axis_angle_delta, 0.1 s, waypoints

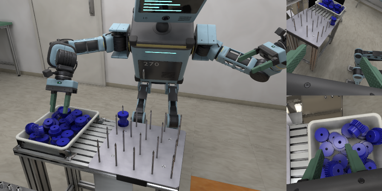R 658 -392 129, 52 -4 -86, -7 -100 0, 44. L 491 356 307, 6 -87 -50, -99 -12 8, 110. Base. Camera 1338 -5 555, -89 -7 -44, -9 100 3

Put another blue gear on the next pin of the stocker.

right position: 0.7 -1.2 0.0; rotation: -0.16 -0.65 -0.74 0.9
left position: 0.0 0.0 0.0
base: 0.0 0.0 0.0
